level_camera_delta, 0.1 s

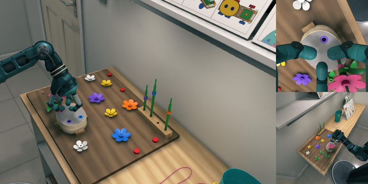R -225 676 758, 1 100 1, -89 0 46, 19, tips 0 -18 137, 16 9 136, -15 9 136. Base. Camera 1634, 4 61 80, 100 -7 0

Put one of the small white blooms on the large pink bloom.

R525528466499504500501t500500500i499500500m500499500 B500500500
